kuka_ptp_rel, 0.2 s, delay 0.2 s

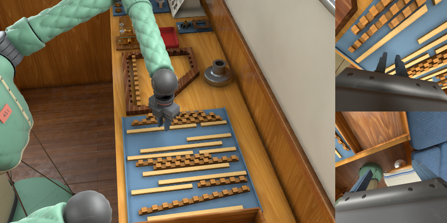R joints 7 106 7 111 110 -97 22, 568 -609 1074, 0 0 -100, 0 -100 0, 110. L joints 112 24 -110 104 109 -74 121, 713 -40 913, -2 -2 -100, 73 -68 0, 23. Torso joints 510. Base. Camera 706 -942 1871, 2 71 -70, 100 -2 0

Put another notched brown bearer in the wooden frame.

R: PTP_REL {A1 0.05, A2 -0.08, A3 -0.08, A4 0.11, A5 -0.10, A6 0.04, A7 0.08}
L: PTP_REL {A1 -1.45, A2 -4.73, A3 1.18, A4 -5.47, A5 0.09, A6 -1.20, A7 -7.30}
SET_torso({t1 1.4})
